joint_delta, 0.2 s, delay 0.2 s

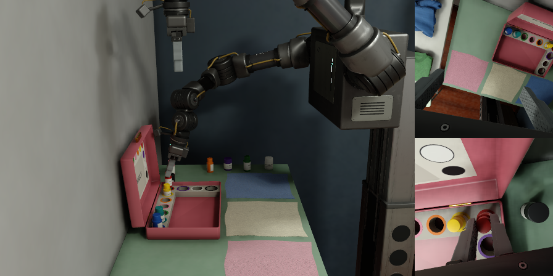R joints 78 22 -101 75 -59 -22 140, 647 -191 92, 34 0 -94, 0 -100 -1, 20. L joints 139 7 -142 64 -80 61 128, 587 237 557, 0 0 -100, 0 -100 0, 110. Torso joints 879. Camera 575 1427 723, -5 -95 -30, -100 6 -2

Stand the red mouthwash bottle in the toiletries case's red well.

R495498499494507499495497
